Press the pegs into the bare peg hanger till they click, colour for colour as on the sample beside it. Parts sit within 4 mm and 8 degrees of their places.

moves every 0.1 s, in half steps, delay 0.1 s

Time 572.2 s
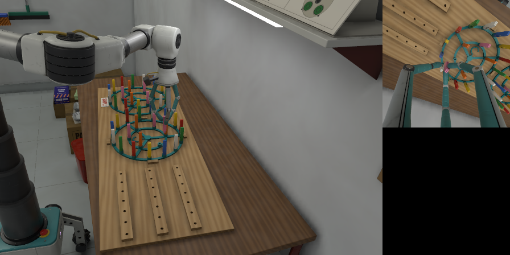C533 R484651497500600500476500597016t500479699i511505699m490504699e435568419

R479500532
R485502521
hold
hold
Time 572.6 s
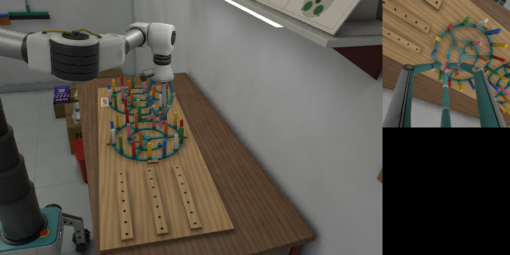C533 R480651503500600499475501597016t500479699i511505699m490504699e436569423

hold
hold
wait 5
R496528507498494499500
R497558510496490500500
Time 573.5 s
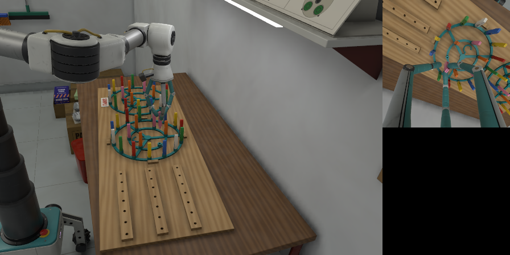C533 R480652503500600500475500597016t500479699i511505699m490504699e437569423

R494582510494490499500
R498586508e501536522
R495572504498496499500e498532511
R497554501e499524509
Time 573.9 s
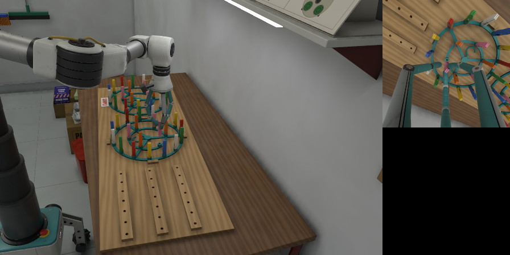C533 R480664504500600497470503595016t500479699i511505699m490504699e437574427

R497538501
R497528501
R497520501
R497514501
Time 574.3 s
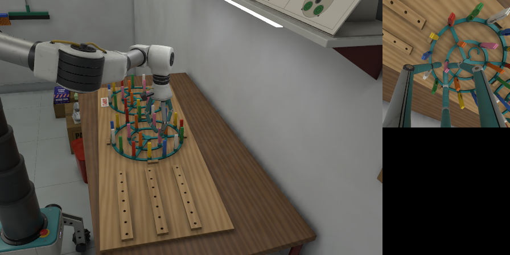C533 R480671504500600497469503595016t500479699i511505699m490504699e437577428

R497508501
hold
hold
hold
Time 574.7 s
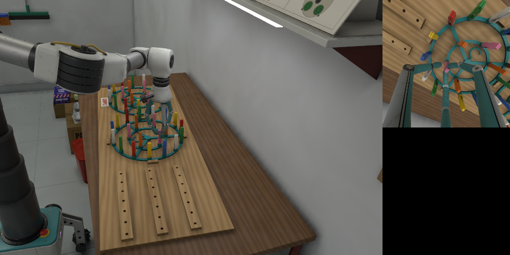C533 R480673504500600497469503595016t500479699i511505699m490504699e437578428

hold
Ri496500499m504500499
Ri500500501m500500501
Rt500499500i501501500m499501500
Rt500498500i501501500m499501500
Rt500497500i502501499m498501499
R497496501t500498500
